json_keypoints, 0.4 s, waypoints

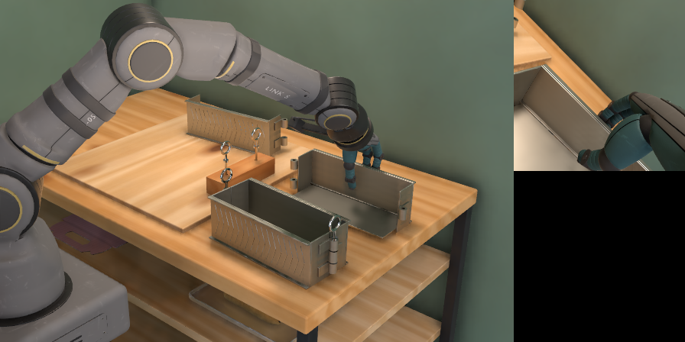R 607 -194 51, 10 6 -99, 99 3 10, 33, tips 13 17 104, 18 63 105, 3 63 105. Base. Camera -358 -805 600, 68 59 -43, 66 -75 0
{"arm": {"points": [595.6, -202.0, 170.1, 580.9, -195.1, 48.3, 633.7, -193.5, 53.6], "thumb": [12.6, 17.4, 104.3], "index": [17.6, 63.1, 105.1], "middle": [3.1, 63.1, 105.2]}, "base": [0.0, 0.0, 0.000]}

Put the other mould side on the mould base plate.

{"arm": {"points": [597.3, -134.6, 224.4, 584.6, -130.1, 102.1, 638.1, -127.6, 108.6], "thumb": [12.7, 16.6, 104.3], "index": [17.5, 63.4, 105.1], "middle": [3.1, 63.6, 105.2]}, "base": [0.1, -0.1, 0.000]}
